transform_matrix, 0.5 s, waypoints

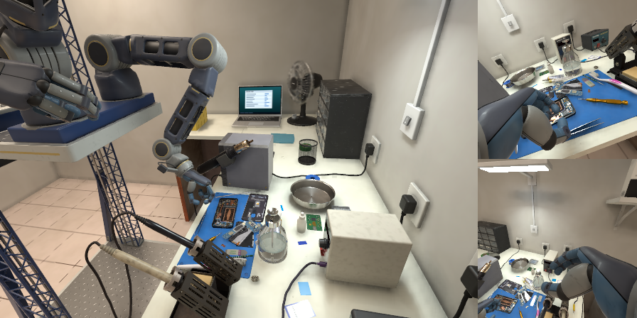R 522 -359 444, 13 71 -69, 99 -9 9, 24, tips 13 21 105, 20 58 105, 5 58 105, -9 34 55. L 551 -84 64, 11 -47 -87, -98 -19 -2, 6, tips 15 -27 91, 15 -53 91, 5 -37 62, -9 -33 55. Camera 813 -630 516, -21 87 -45, 98 20 -6
right matrix: 0.001 0.991 0.131 0.522 0.697 -0.094 0.710 -0.359 0.717 0.090 -0.692 0.444; gripper: 0.024; thumb: 0.013 0.021 0.105; index: 0.020 0.058 0.105; middle: 0.005 0.058 0.105; ring: -0.009 0.034 0.055
left matrix: 0.159 -0.981 0.113 0.551 -0.860 -0.194 -0.472 -0.084 0.485 -0.023 -0.874 0.064; gripper: 0.006; thumb: 0.015 -0.027 0.091; index: 0.015 -0.053 0.091; middle: 0.005 -0.037 0.062; ring: -0.009 -0.033 0.055

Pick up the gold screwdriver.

right matrix: 0.001 0.991 0.131 0.522 0.698 -0.094 0.710 -0.359 0.716 0.090 -0.692 0.444
left matrix: -0.203 -0.979 0.008 0.576 -0.950 0.195 -0.245 -0.147 0.239 -0.057 -0.969 0.101; gripper: 0.005; thumb: 0.015 -0.026 0.091; index: 0.015 -0.052 0.091; middle: 0.005 -0.037 0.063
